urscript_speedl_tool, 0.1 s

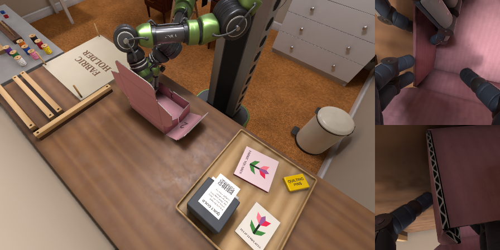R -185 660 590, -29 81 -52, 80 -9 -59, 11, tips 0 -12 144, 12 17 145, -12 14 145. L -180 596 536, -20 97 16, 73 26 -63, 55, tips 0 37 146, 12 -35 147, -12 -36 147. Base. Camera 690, 1 84 54, 100 -1 0

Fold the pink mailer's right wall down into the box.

speedl(in_tool([0.000, 0.000, 0.000, 0.00, 0.00, 0.00]), a=5) # right
rq_move(255) # right
set_thumb([0.000, 0.000, 0.000]) # right
set_index([0.000, 0.000, 0.000]) # right
set_middle([0.000, 0.000, 0.000]) # right
speedl(in_tool([0.000, 0.000, 0.000, 0.00, 0.00, 0.00]), a=5) # left
rq_move(143) # left
set_thumb([0.000, 0.000, 0.000]) # left
set_index([0.000, 0.000, 0.000]) # left
set_middle([0.000, 0.000, 0.000]) # left
set_base([0.000, 0.000, 0.00])
